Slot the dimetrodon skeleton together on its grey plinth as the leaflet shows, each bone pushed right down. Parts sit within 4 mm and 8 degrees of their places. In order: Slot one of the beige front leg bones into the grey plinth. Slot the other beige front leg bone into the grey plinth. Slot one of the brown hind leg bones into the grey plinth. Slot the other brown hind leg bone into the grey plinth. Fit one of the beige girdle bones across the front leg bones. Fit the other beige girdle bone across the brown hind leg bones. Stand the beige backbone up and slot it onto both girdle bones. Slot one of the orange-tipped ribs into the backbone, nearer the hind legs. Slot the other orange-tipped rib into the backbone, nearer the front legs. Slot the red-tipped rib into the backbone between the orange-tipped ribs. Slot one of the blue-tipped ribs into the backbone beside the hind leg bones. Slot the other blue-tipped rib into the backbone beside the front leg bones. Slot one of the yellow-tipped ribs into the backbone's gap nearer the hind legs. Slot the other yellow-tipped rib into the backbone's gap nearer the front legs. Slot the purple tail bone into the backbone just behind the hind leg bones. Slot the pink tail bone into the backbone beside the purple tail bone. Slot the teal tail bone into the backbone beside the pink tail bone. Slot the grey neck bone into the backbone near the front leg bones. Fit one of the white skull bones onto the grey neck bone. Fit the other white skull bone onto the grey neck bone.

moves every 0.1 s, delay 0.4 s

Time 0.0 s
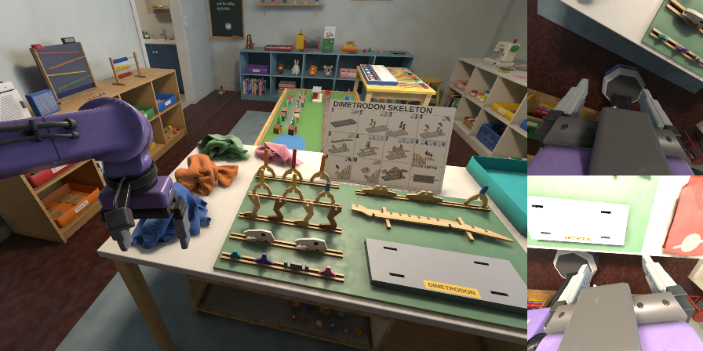C535 R636584321500600500600500504094e571520269 L450590322500600500600500504094e395530259 E497534

hold
R500498500 L500498500
R500493500e500493500 L500493500e500493500
R500486500e500486500 L500486500e500486500
R500478500e500478500 L500478500e500478500
R500472499e500475499 L500472499e501474499
R500469500e500474499 L500469500e501473499
R500471500e500474499 L500471500e501473499
R500473500e500474500 L500473500e500474500
R500473500e500474499 L500473500e500474500
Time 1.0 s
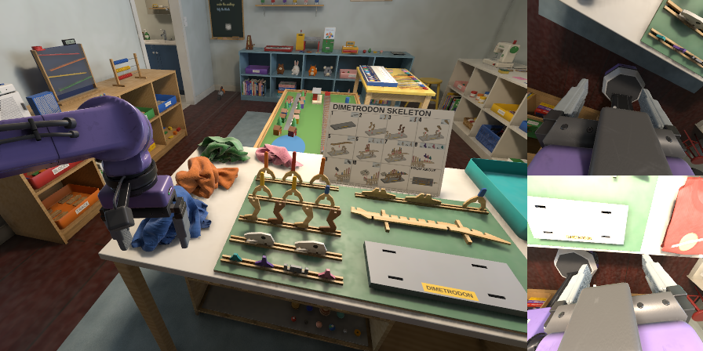C535 R637584321500600500600500504094e571520269 L450590322500600500600500504094e395530259 E497534

R500475500e500474500 L500475500e500475500
R500475500e500475500 L500475500e500475500
R500476500e500475500 L500476500e500475500
R500475500e500475500 L500475500e500475500
R500475500e500475500 L500475500e500475500
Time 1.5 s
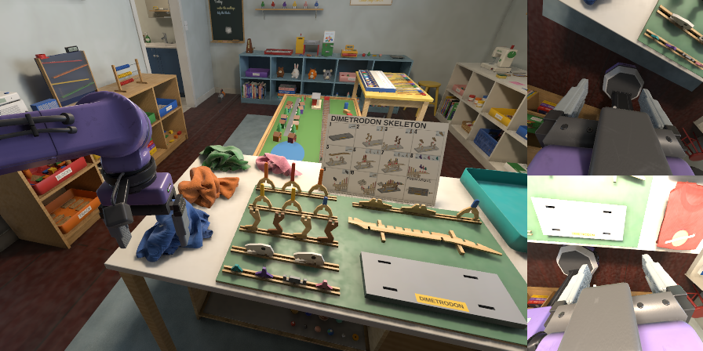C535 R637582321500600500600500504094e571520268 L450588322500600500600500504094e396530259 E497534

R500475500e500475500 L500475499e500475500
R500475500e500475500 L500475499e500475500
R500478500e499475501 L500478500e499476500
R500483500e499477502 L500483500e498478502
R500490500 L500490500
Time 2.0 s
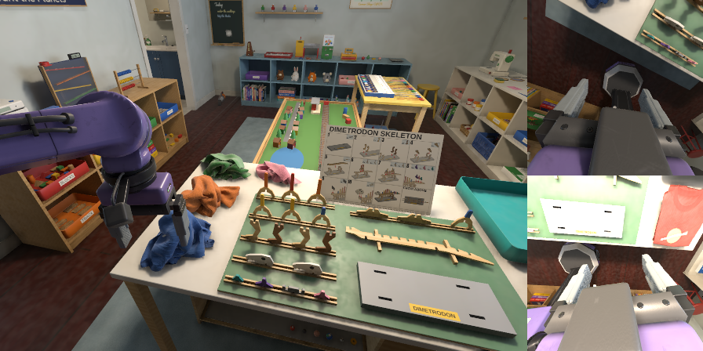C535 R637582321500600500600500504094e571520268 L450588322500600500600500504094e396530259 E497534

hold
hold
hold
hold
hold
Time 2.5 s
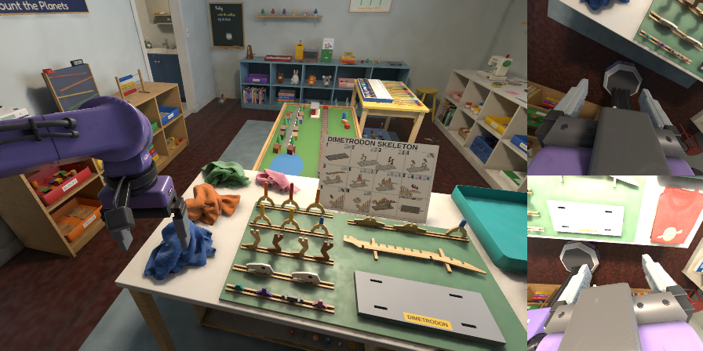C535 R637584321500600500600500504094e571520269 L450590322500600500600500504094e395530259 E497534

B500500499
B500500495
B499500487
R500500499 L500500500 B499500479
R501500498 B499500471
L501500500 B499500464
L501500500 B498500457
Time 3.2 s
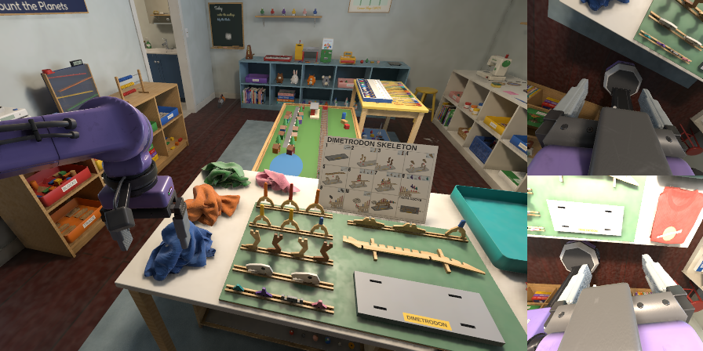C535 R637584321500600500600500504094e571520269 L450590322500600500600500504094e395530259 E497534

R501500499 B498500451
B498500445
L501499500 B497500439
B497500434
B497500429
